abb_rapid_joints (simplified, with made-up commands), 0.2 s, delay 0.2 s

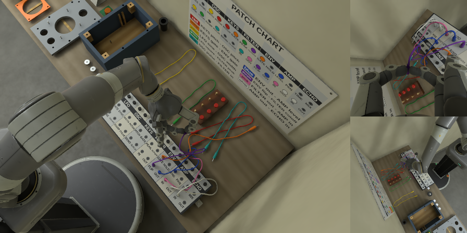R joints 42 38 41 118 120 -80 130, 528 -259 207, 1 -70 -72, -57 59 -57, 3, tips 0 -15 159, 30 103 173, 0 11 161, -30 97 176. Torso joints 877. Base. Camera 311 -425 1184, 23 22 -95, 66 -75 -2
MoveAbsJ [42.4,37.7,40.9,117.6,120.1,-80.2,130.0], v10, fine, tool0;
g_MoveTo 2.8;
Set_thumb [0.0,-15.2,158.8];
Set_index [30.3,103.1,173.3];
Set_middle [0.0,10.9,160.7];
Set_ring [-30.3,96.5,175.7];
Set_torso [877.4];
Set_base [0.0,0.0,0.0];

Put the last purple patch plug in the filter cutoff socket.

MoveAbsJ [31.7,41.8,37.5,126.0,123.1,-95.1,127.8], v300, fine, tool0;
g_MoveTo 0.0;
Set_thumb [0.0,3.8,144.8];
Set_index [30.3,109.0,169.3];
Set_middle [0.0,-18.1,138.8];
Set_ring [-30.3,94.6,176.5];
Set_base [-0.2,0.0,0.0];
